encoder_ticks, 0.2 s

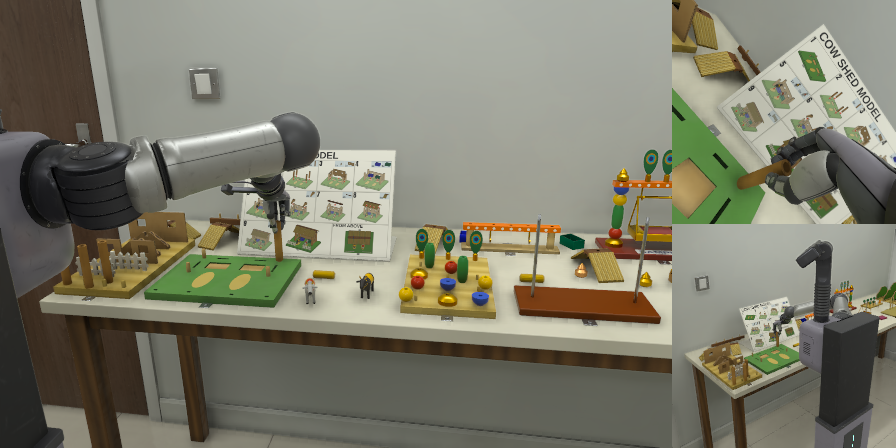R joints 102 53 61 92 -118 -42 55, 605 -221 886, 6 -1 -100, 100 0 6, 9, tips 13 28 103, 20 49 105, 5 51 104, -8 36 47. Torso joints 751. Base. Camera -567 -608 1296, 93 19 -32, 19 -98 -3
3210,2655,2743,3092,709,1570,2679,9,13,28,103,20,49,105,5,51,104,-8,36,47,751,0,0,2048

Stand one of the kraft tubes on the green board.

3200,2651,2739,3087,701,1579,2687,0,14,44,98,18,41,102,5,43,101,-8,36,47,751,0,0,2048
